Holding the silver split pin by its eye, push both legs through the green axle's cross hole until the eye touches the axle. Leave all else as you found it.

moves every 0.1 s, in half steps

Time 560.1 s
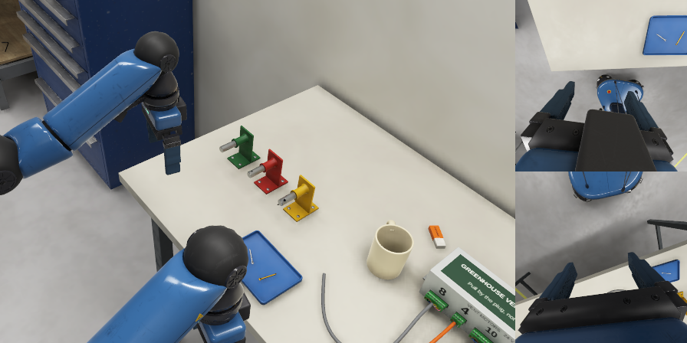C543 R499680344500600500457500590094e443647293 L469676447500600500543500410094e410642400

hold
B502503501
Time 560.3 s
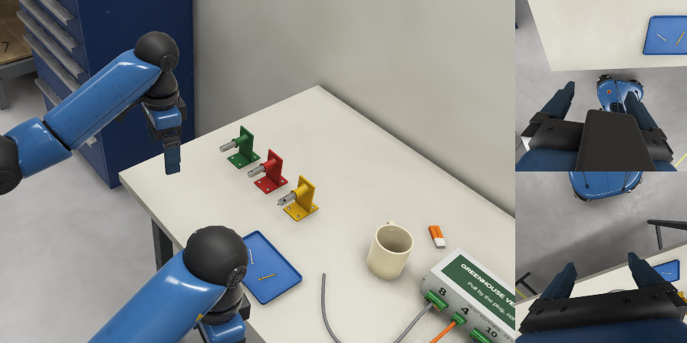C543 R499680344500600500457500590094e443647293 L469676447500600500543500410094e410642400

B506509504
B511518509
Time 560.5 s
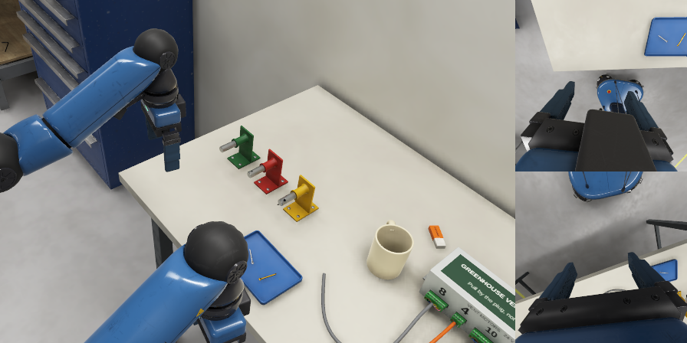C543 R500680347500600501456499590094e443647296 L468675450500600501544500410094e409642402

B516528513
B520537517
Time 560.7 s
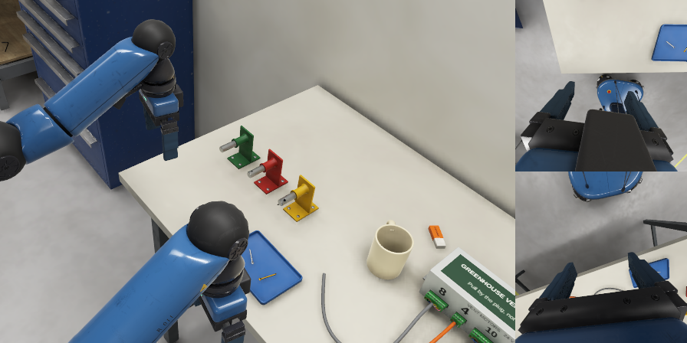C543 R500680357500600501454499589094e444647303 L466675459500600501546501411094e408642409

B524543520
B528548523
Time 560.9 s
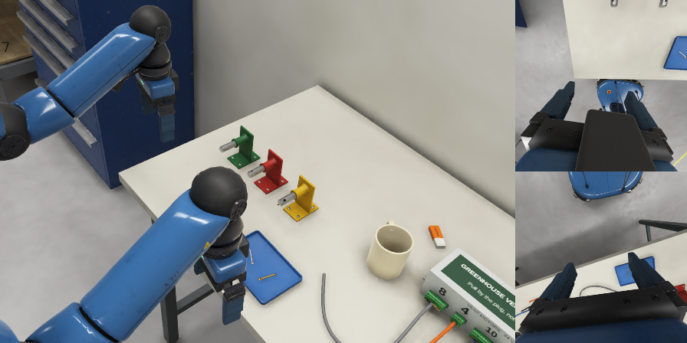C543 R499680374500600500451500587094e445647316 L462676475500600500549500413094e406642420

L499500502 B530553525
B531556526
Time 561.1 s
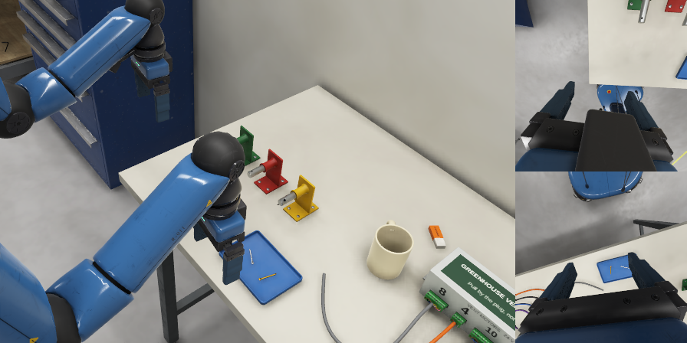C543 R498681392500600500448500585094e446647332 L457676492500600500552500415094e403642435

B532557526
B532556527
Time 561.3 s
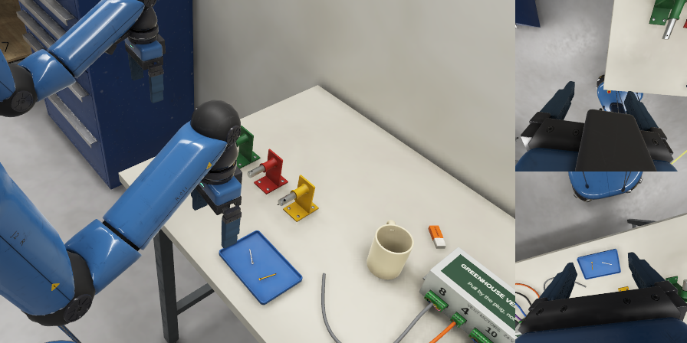C543 R496681411500600500444500583094e447647349 L451676509500600500556500417094e400642450

B531554526
B529551524
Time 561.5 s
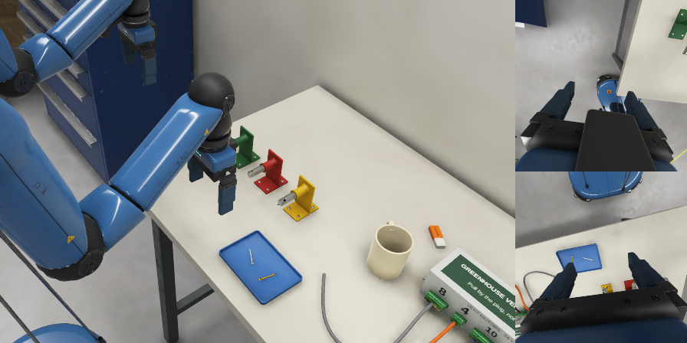C543 R493681430500600500441500581094e447647365 L444676526500600500559500419094e395642464

B526547522
B522540519
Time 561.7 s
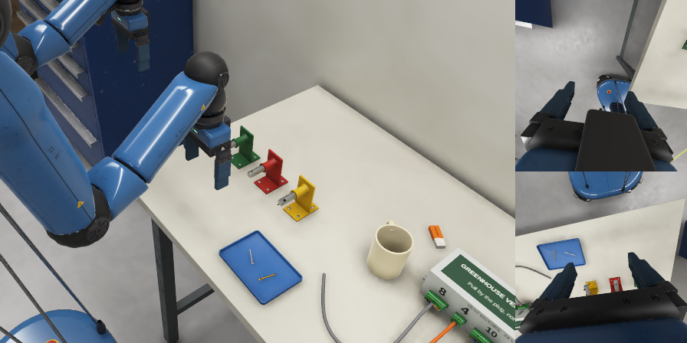C543 R490681445500600500438500579094e446647380 L438676539500600500562500421094e391642477

B518532515
B514523511
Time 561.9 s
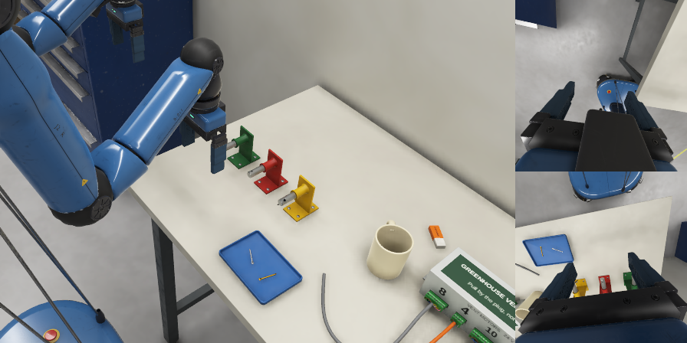C543 R488681455500600500437500577094e445647390 L434676548500600499563500423094e388642485

B509515507
hold
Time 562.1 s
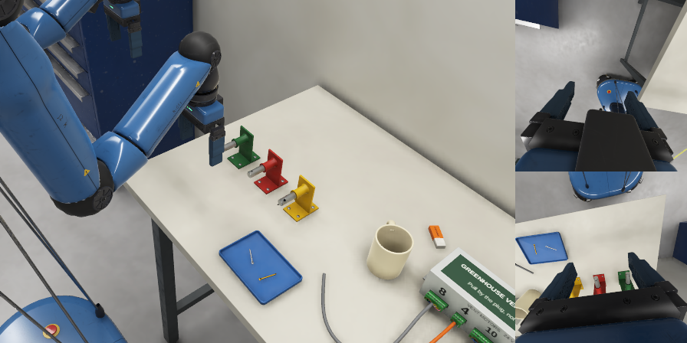C543 R487681459500600500436500577094e445647395 L432676551500600499564500423094e386642490

hold
hold
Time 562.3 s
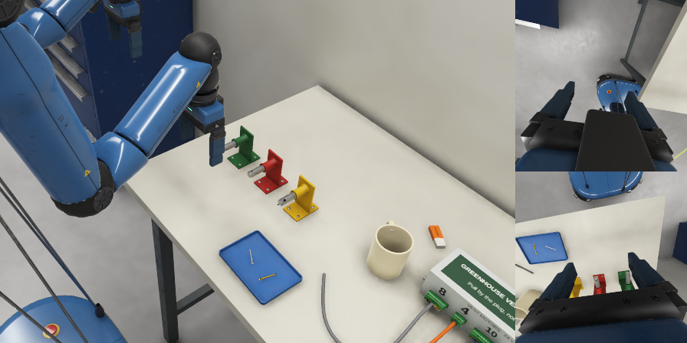C543 R487681458500600500436500577094e445647395 L432676550500600500564500423094e386642490

R500498496
hold
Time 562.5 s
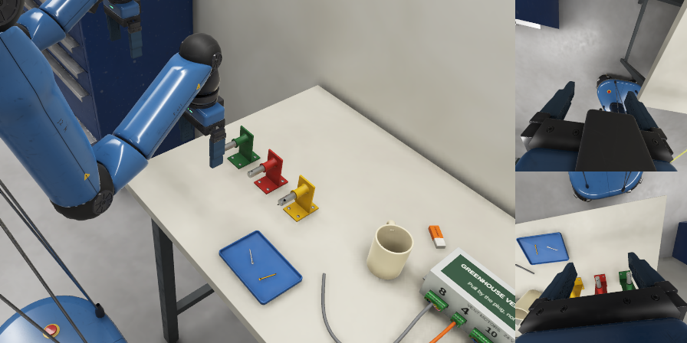C543 R487680457500600501436500577094e445647395 L432675549500600500564500423094e386642490

hold
hold
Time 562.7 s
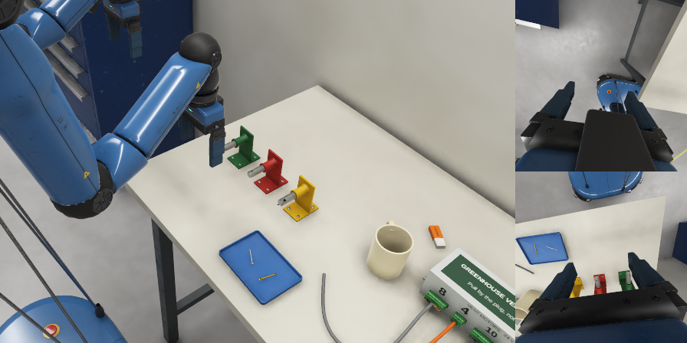C543 R487680458500600500436500577094e445647395 L432676550500600500564500423094e386642490

hold
hold
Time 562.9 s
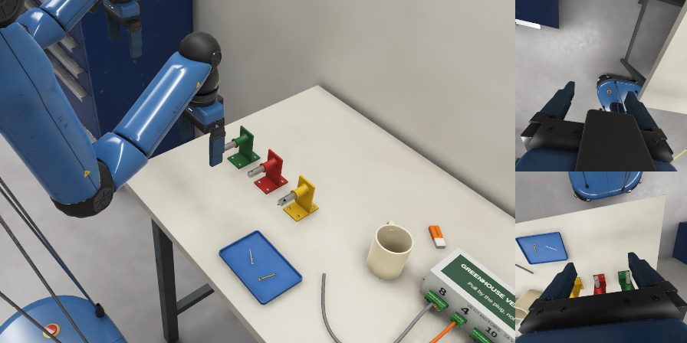C543 R487680458500600500436500577094e445647395 L432676550500600500564500423094e386642490

hold
R504506491500492500460
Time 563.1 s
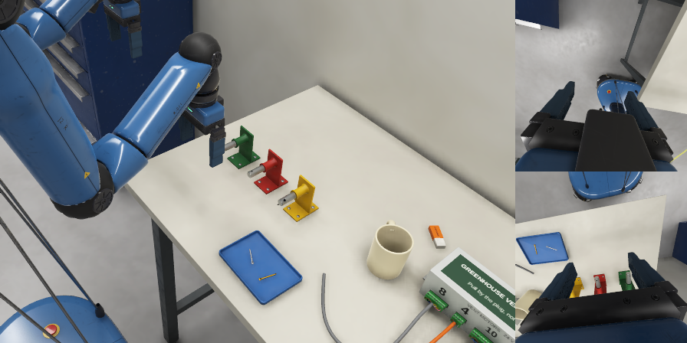C543 R487680458500600500436500577094e445647395 L432676550500600500564500423094e386642490

R507516483500484500460
R510526476500478500460
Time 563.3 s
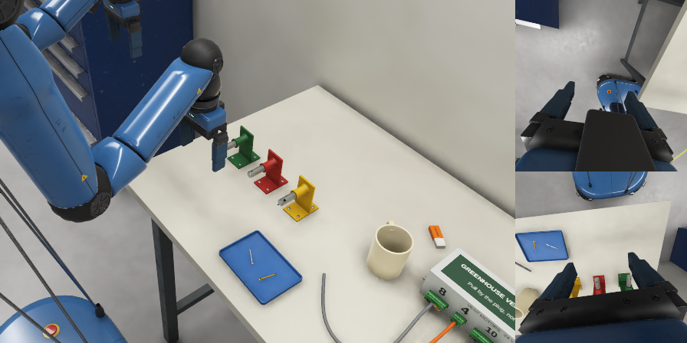C543 R488683455500600500430500571094e444648393 L432676550500600500564500423094e386642490

R515530469500472500500
R517534464500468500460
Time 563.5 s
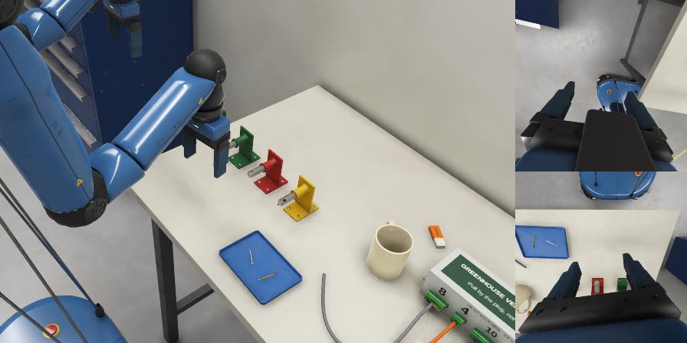C543 R490687452500600500422500562070e443648391 L432676550500600500564500423094e386642490

R517536464500466500460
R516536461500466500464
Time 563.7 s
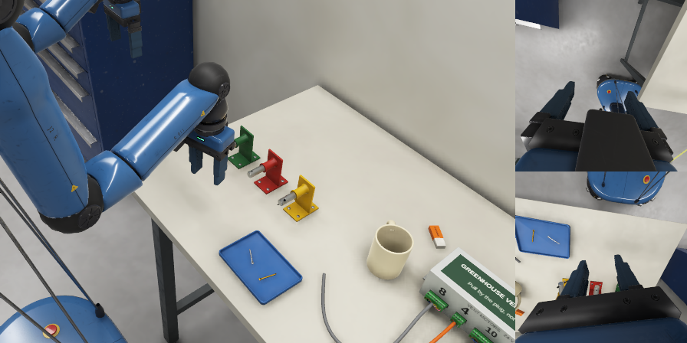C543 R492691447499600501414499551041e442649388 L432676550500600500564500423094e386642490

R515534463501466498500
R515536463501466498500
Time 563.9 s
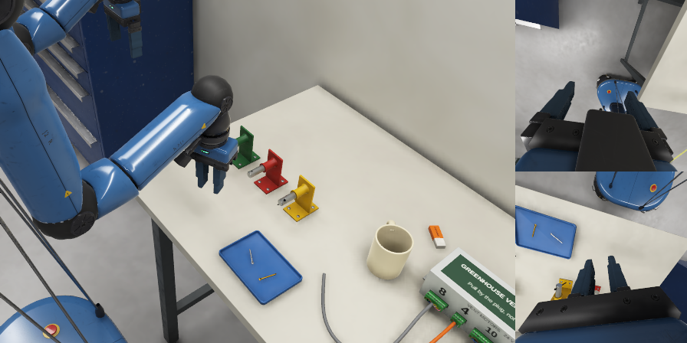C543 R493695443500600501408500540026e440649385 L432676550500600500564500423094e386642490

R517536464498466499500
R518536462498466499500
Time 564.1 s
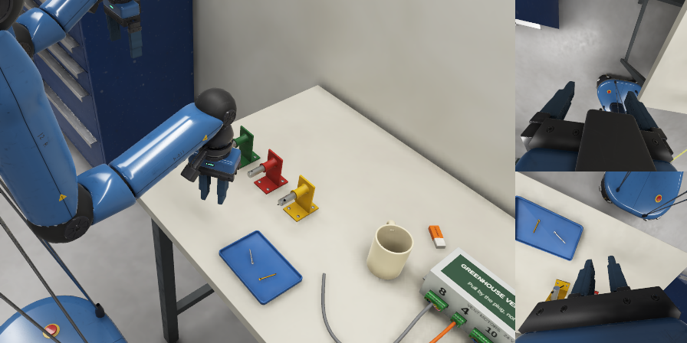C543 R495699439500600500404500527026e439649384 L432676550500600500564500423094e386642490

R518536462500466500500
R517536464500466500500
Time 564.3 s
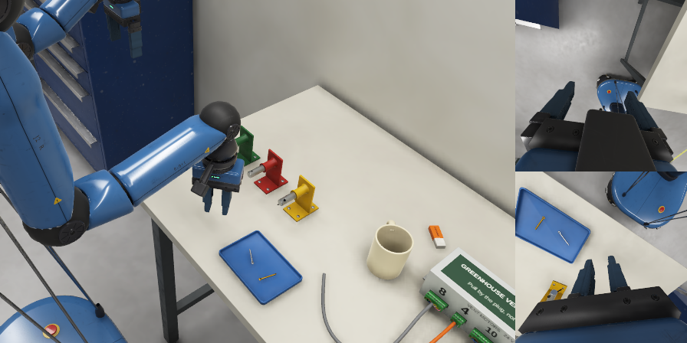C543 R497703435499600500401499514026e438649382 L432676550500600500564500423094e386642490

R517536464500466500500
R515532465501470498500
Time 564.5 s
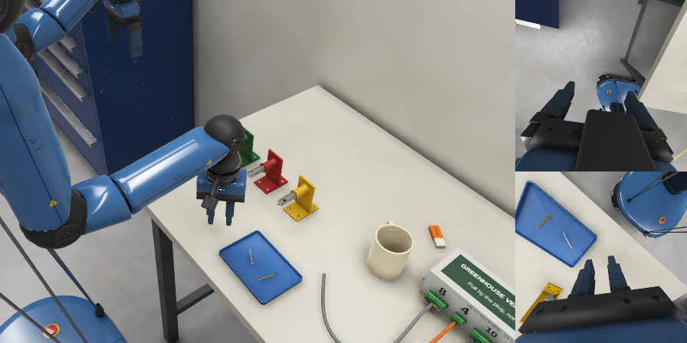C543 R499706432499600500400499504026e437649381 L432676550500600500564500423094e386642490

R512528470501474498500
R509522478498478499500
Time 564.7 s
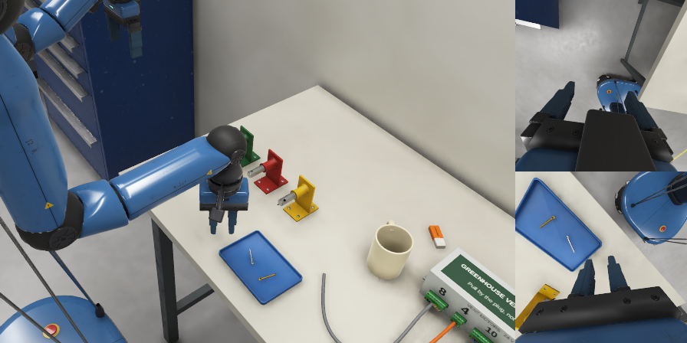C543 R500710428499600501400500492026e436649380 L432676550500600500564500423094e386642490

R507514483498486499500
R503506493500494500500
